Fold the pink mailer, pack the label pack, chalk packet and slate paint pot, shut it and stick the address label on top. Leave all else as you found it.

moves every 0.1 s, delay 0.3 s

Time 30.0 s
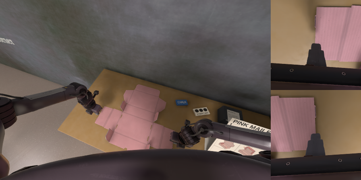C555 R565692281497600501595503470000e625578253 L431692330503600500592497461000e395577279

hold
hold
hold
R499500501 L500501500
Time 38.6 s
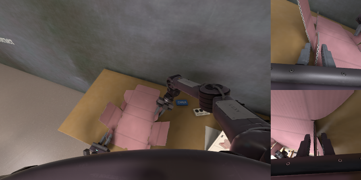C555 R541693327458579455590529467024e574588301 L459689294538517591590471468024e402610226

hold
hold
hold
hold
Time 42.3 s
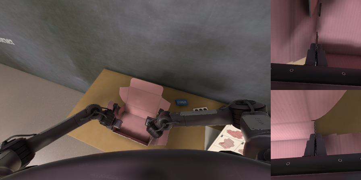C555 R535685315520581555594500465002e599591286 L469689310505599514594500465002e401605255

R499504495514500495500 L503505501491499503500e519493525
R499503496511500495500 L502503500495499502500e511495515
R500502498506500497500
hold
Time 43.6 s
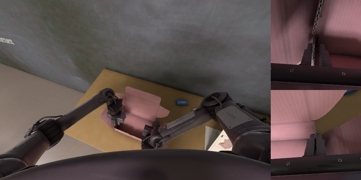C555 R534686310528559576594500466002e580594295 L470692311496599489594500466014e419606272

L498478498515501493500
L497475502515500492500
L493472505513500492504
L487468511507500490500
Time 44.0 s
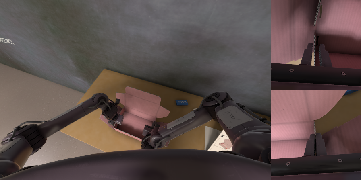C555 R534686310528559576594500466002e580594295 L470684311503600509593500464014e407603266

L482468518502500488506
L477473523498500489500
L473481524496500491500
L469491524495501494500
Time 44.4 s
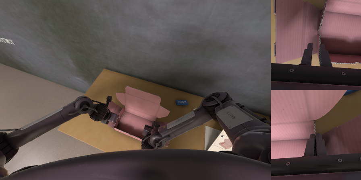C555 R534686311528559576594500466002e580594295 L465671315517596524593492464014e392596257

L467499524495501496500
L467508522495501498500
L471517517496500499500
L484528509499500499500
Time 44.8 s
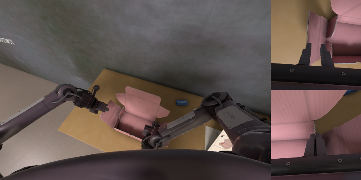C555 R534686311528559576594500466002e580594295 L453664326529594518591479464020e386588256

L499528499501500500510
L517507490503499500500
L530485485506498498520
L533479482507498498500
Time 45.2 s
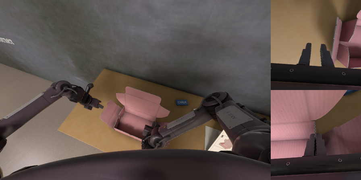C555 R534686310528559576594500466002e581594295 L443674332531594514590475465020e388588259

L532483482505499499528
L530489486503499500500
R500502500 L527495489502500501512
L525499490501500502500
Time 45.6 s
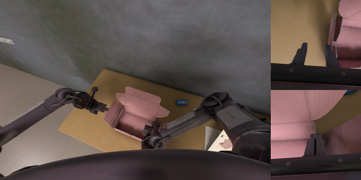C555 R534686311528559576594500466002e580594295 L455669326533592522591476465046e386589254

L522503491501500502508
L518508492
L514511493
L513514494
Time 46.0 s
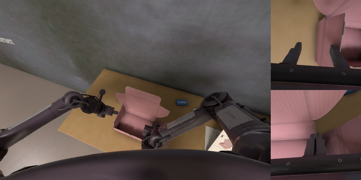C555 R534686310528559576594500466002e580594295 L466667322531592525591479465070e388592255

L511516494
L512518494
L511519495
L508519496
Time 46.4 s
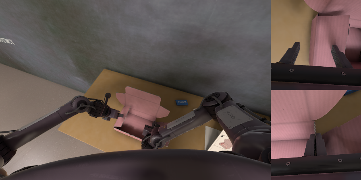C555 R534686311528559576594500466002e580594295 L472673320531592525591479465072e391596255

L505518497500500501491
L503516497500500502500
L501514498501501504471
L500513499502500506500
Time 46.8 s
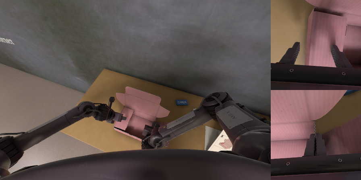C555 R534686310528559576594500466002e580594295 L476680318531592525591479465072e395600255

L498511500503500507482
L497511501503500507500
L498514504505500507500
L497515516510500506500
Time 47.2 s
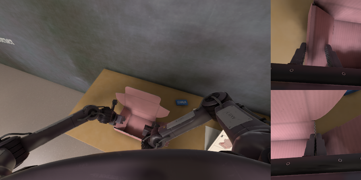C555 R534686311528559576594500466002e580594295 L477686318526593526592484465043e397602256

L496513523512500503500
L497507515508499501500
hold
L500500500
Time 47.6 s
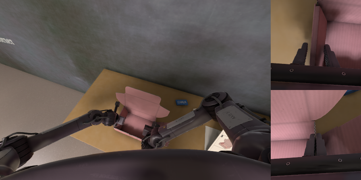C555 R534686311528559576594500466002e580594295 L476693322517592537593498463037e400603257

L499500500500500500481
hold
hold
L500499499
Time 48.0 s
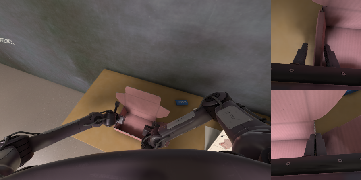C555 R534686311528559576594500466002e580594295 L475694325516590541593500464037e400604258

hold
hold
L500499499500500501482
hold
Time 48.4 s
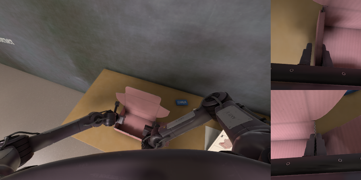C555 R534686310528559576594500466002e580594295 L475694325516590541593499464018e400603257

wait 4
R501500498501500499512
R501497495499500500500
R500482492493501503500
R499466489487501505513
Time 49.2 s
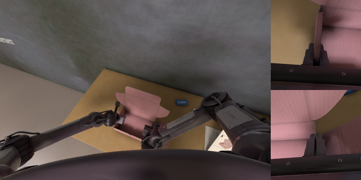C555 R534686310528559576594500466002e580594295 L475694325516590541593500464009e401604258

R504465487485500508500
R510472484485499510500
R512476483486499511500
R514479482486499511504
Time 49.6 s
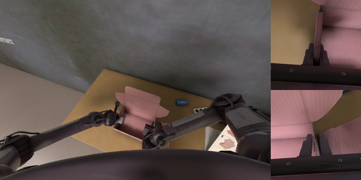C555 R534678307526568568593500464016e591592291 L475694325516590541593500464009e401603257

R519484481487499512500
R526490479488498513500
R532497477489497513500e535448460
R537505477490498513500
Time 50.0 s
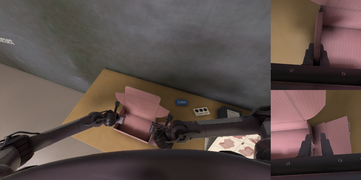C555 R539667300513585551593507464020e613585273 L475694325515590541593500464009e400604257

R538513478493498511500
R534519482496499508503
R517526489
R498528498500500501510
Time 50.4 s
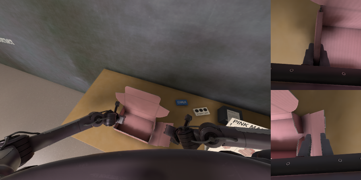C555 R550665292497593537592517465020e629565255 L475694325515590541593500464009e400604258

R479507506502500499500
R467483509504501498519 L499500500
R463476509506502497500
R464481507506502497512
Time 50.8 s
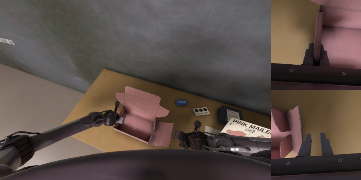C555 R560676287487594532590525465021e630562251 L475694325515590541593500464009e400604258

R468488507503501498500
R472494509500500498512
R476499509500500498500
R479503508500500498508e482525517
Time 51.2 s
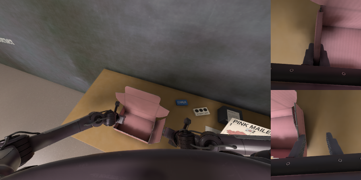C555 R546668291491592539590524465052e627571256 L475694325516590541593500464009e400604258

R483507505
R485510504
R488513503
R489516503
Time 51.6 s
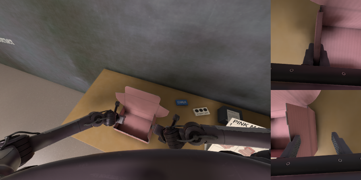C555 R535668295494592539591521465072e620582264 L475694325516590540593500464009e400604258

R489518503
R489519503
R492519502
R495519501500500499491
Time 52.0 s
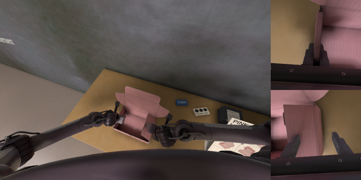C555 R529673297494592539591521465072e615588268 L475694325516590541593500464009e401604258

R498517500499500498500
R499515499498500497471
R500513499498500495500
R500512498498500493465
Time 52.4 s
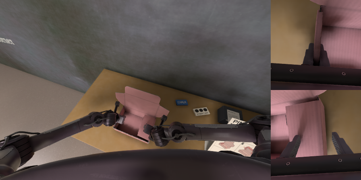C555 R525681298494592539591521465072e609593271 L475694325516590541593500464009e400604258

R502512498497500493500
R505513499497500492464
R513515506502500490500
R519515514507500489500
